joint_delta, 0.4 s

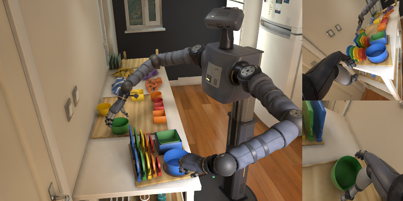R joints 66 55 -83 88 69 -40 13, 605 -276 73, 0 0 -100, 90 43 0, 96, tips 15 -25 115, 21 119 115, 4 120 117, -13 121 113, -27 114 95. L joints 59 78 -71 80 144 -65 -82, 493 394 171, 6 -34 -94, -41 85 -33, 22, tips 15 -28 124, 24 -65 125, 6 -65 125, -10 -41 66, -21 -39 60. Torso joints 788. Base. Camera 894 1074 894, -32 -84 -45, -92 38 -5

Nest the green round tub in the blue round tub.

R491497499494494510501500t500501500i500499501m500498501r500498502l499498502 L500500500500500500500499t500500500i500500500m500500500r500500500l500500500
